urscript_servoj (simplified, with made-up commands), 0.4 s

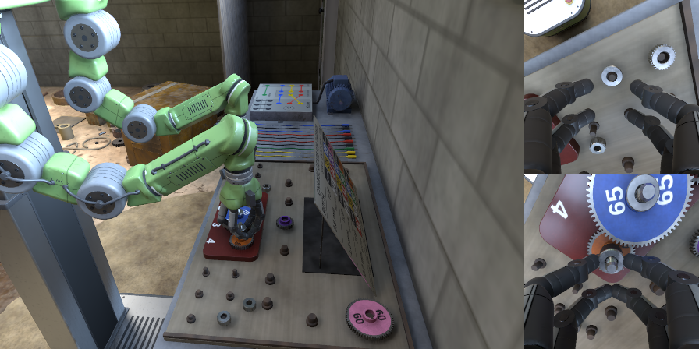R joints -12 1 46 70 110 159 83, 514 -107 82, 0 0 -100, 77 64 0, 22, tips 19 -19 146, 18 19 146, -18 5 145, -18 -5 145. L joints 6 -21 60 75 117 152 -5, 449 237 61, 0 0 -100, 43 90 0, 37, tips 19 26 146, 18 -27 146, -18 -26 146, -18 26 146. Torso joints 747. Base. Camera 653 -767 656, -11 84 -53, 99 11 -4
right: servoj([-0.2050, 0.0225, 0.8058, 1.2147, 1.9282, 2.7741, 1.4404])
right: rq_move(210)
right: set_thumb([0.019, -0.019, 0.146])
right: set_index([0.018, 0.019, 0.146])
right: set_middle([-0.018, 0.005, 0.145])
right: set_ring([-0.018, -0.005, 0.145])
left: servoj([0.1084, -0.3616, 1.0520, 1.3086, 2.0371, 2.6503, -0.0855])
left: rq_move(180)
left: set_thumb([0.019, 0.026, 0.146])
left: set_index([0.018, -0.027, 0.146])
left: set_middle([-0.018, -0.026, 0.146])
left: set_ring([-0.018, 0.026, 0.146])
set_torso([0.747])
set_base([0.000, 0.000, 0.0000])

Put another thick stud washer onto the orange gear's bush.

right: servoj([-0.2045, 0.0245, 0.7959, 1.2202, 1.9339, 2.7679, 1.4458])
right: rq_move(208)
right: set_thumb([0.019, -0.020, 0.146])
right: set_index([0.018, 0.020, 0.146])
right: set_middle([-0.018, 0.006, 0.145])
right: set_ring([-0.018, -0.007, 0.145])
left: servoj([0.1090, -0.3303, 0.9488, 1.3490, 2.1005, 2.5738, -0.0231])
set_base([0.000, 0.000, -0.0001])
